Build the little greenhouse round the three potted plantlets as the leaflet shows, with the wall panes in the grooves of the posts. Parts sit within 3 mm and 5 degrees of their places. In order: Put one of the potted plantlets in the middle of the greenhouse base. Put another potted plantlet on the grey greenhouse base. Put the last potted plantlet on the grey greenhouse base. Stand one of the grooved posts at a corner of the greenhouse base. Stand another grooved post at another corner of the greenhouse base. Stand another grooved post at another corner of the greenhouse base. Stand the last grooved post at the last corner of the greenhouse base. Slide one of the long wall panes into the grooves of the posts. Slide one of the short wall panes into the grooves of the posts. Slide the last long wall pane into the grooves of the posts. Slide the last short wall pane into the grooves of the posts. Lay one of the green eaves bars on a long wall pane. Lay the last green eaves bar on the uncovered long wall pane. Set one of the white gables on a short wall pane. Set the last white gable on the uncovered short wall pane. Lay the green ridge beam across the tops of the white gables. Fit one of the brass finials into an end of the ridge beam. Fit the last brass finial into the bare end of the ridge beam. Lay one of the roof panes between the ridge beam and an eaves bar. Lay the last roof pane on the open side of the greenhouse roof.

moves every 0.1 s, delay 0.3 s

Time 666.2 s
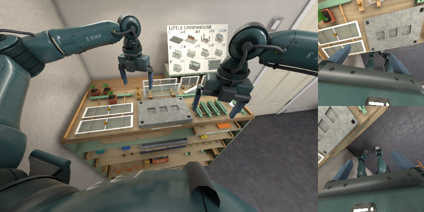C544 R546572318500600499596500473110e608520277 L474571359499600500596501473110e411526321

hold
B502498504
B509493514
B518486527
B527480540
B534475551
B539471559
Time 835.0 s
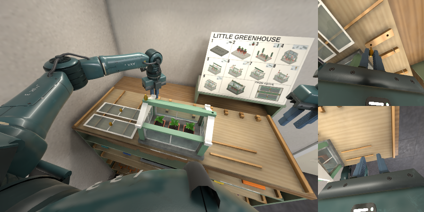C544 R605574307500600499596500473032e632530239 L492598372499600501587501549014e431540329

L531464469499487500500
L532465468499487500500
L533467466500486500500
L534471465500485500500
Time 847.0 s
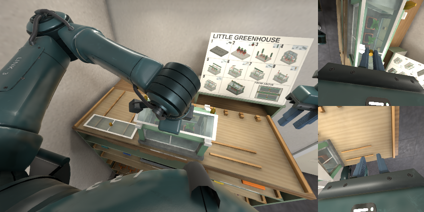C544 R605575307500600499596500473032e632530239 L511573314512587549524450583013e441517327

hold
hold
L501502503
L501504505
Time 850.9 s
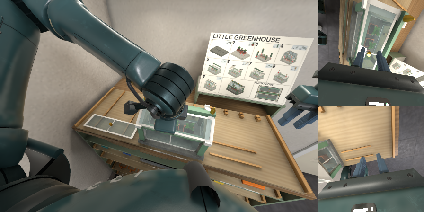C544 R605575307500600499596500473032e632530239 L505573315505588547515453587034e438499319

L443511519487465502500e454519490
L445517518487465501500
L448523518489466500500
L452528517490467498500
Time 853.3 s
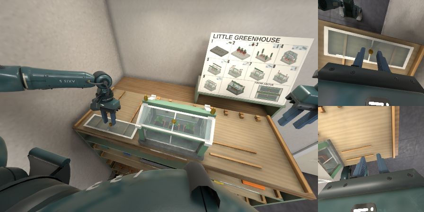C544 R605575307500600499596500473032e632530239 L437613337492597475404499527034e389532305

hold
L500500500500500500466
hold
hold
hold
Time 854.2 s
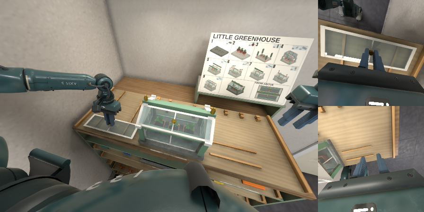C544 R605575307500600499596500473032e632530239 L437615337492597475404499527013e389533305

L500488500
L500475500
L500460500
L500450500
L501445500499501500500
L503445500500503500500
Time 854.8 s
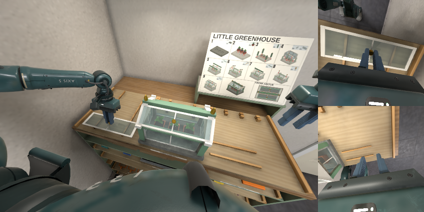C544 R605575307500600499596500473032e632530239 L437610337492597476404499527013e388531304

L509446501501511500500e505481501
L518449502502520499500
L529458505504532498500
L537467506505541496500
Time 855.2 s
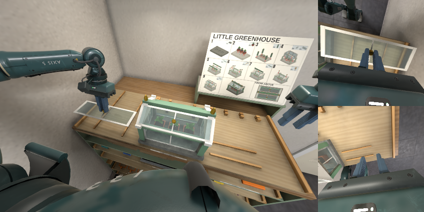C544 R605575307500600499596500473032e632530239 L438587337492597476404500529013e386527301

L541474506505545494500
L542478505505546493500e523484514
L543481505503546493500e523485513
L544482505502546492500e524489513
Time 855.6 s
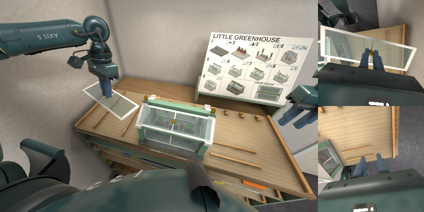C544 R605575307500600499596500473032e632530239 L449568339487598486426500568013e394518306

L544485505500546492500
L544488504499546492500
L544492503498547492500
L544494502497547492500
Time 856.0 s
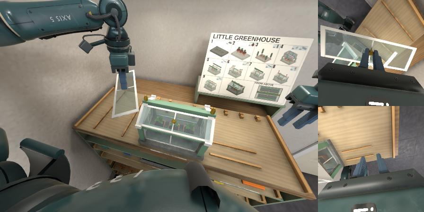C544 R605575307500600499596500473032e632530239 L468559341492600499487500599013e404512312

L544497502496546493500e535502516
L543500501495546494500e538503515
L542503500494546495500e543507515
L542506500493547497500e550510514
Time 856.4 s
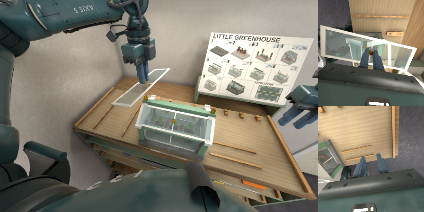C544 R605575307500600499596500473032e632530239 L487555343503600497554501584013e416512319

L541509501492547498500e554510510
L539514500493545499500
L530528499494536499500
L520540498496525500500
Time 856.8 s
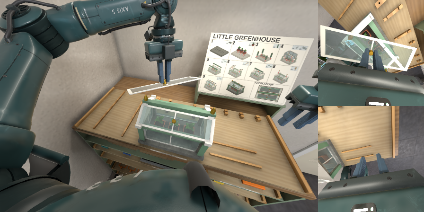C544 R605575307500600499596500473032e632530239 L506556344503599484595501530013e435515326

L509538498498513500500
L502528498
L499515499
hold
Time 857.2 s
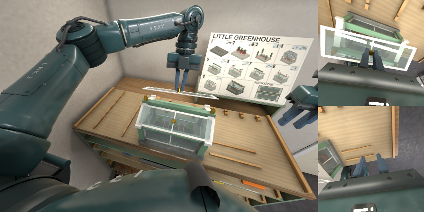C544 R605575307500600499596500473032e632530239 L519568343493597475597501476013e454523328

hold
hold
L499501498
L498504496
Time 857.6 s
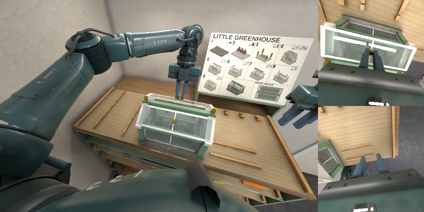C544 R605575307500600499596500473032e632530239 L519576343492597475596501473013e454527329

L498505495
L499504496
L500504498
L500503499
L500502500
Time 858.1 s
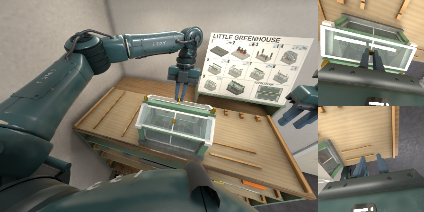C544 R605575307500600499596500473032e632530239 L519577342492597475596501473013e453527329

L500502501
hold
hold
hold
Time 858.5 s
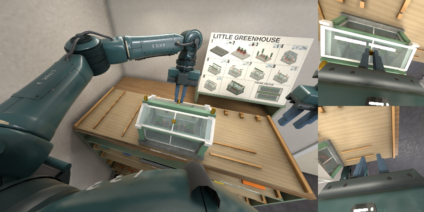C544 R605575307500600499596500473032e632530239 L519578341492597475596501473013e453528329

L499500500500500500517
hold
hold
hold
hold
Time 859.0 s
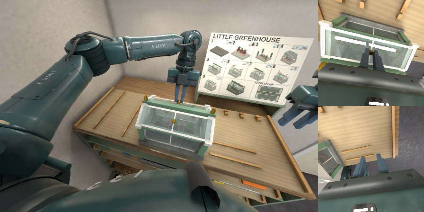C544 R605575307500600499596500473032e632530239 L519579341493597475596500473013e453528329

hold
L502491504
L501483509
L493481512501500500500
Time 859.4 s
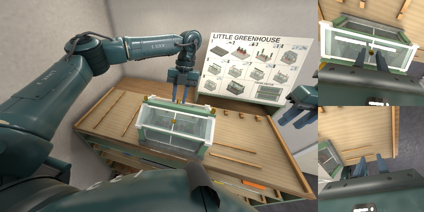C544 R605575307500600499596500473032e632530239 L519579341492597475596501473030e452528329

L482483512503500499500
L469484513505500499500
L458485513506500499500
L452485514507500498500e452490495
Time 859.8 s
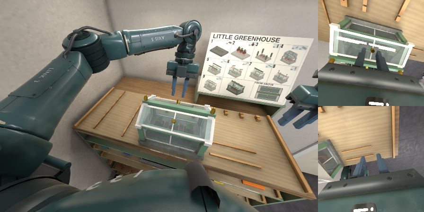C544 R605575307500600499596500473032e632530239 L517572345493597476596501473030e453526329

L451484514507501498500e453490492
L451484514507500498500e456493490
L454485513506500499500
L464488511505500499500
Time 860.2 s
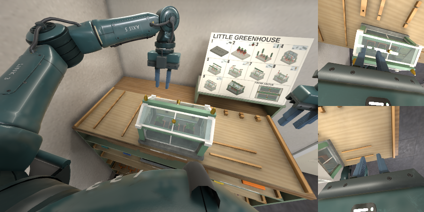C544 R605575307500600499596500473032e632530239 L499565351495599486596501473030e437522328

L475492508504500500500
L488496504502500500500
L496498501
L500500500
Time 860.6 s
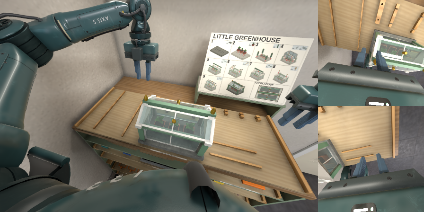C544 R605575307500600499596500473032e632530239 L481560355498600494596501473030e420520323

hold
hold
hold
hold
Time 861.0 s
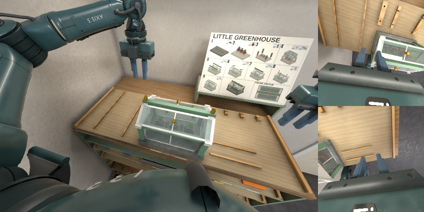C544 R605575307500600499596500473032e632530239 L479559356498600495596501473030e417520322

hold
hold
hold
hold
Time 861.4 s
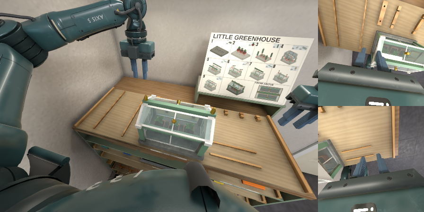C544 R605575307500600499596500473032e632530239 L479559356497600495596501473030e417520322

hold
hold
hold
hold
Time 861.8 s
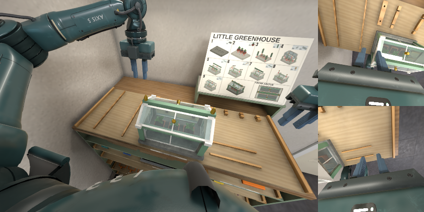C544 R605575307500600499596500473032e632530239 L479559356497600495596501473030e417520322

done
